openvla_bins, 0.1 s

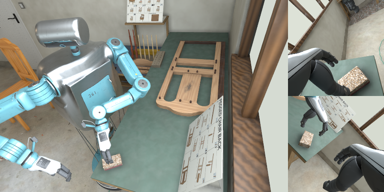R -363 346 793, 12 75 65, 96 6 -26, 64, tips 15 7 124, 21 86 125, 5 86 125. L -180 291 918, 13 75 65, -31 -59 75, 75, tips 16 -2 124, 24 -91 126, 6 -91 125. Base. Camera 896, -13 -75 -65

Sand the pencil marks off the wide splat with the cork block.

128 128 128 128 128 128 171 128 128 128 128 128 128 128 128 128 128 130 130 128 128 128 198 128 128 128 128 128 128 128 128 128 128 128 128
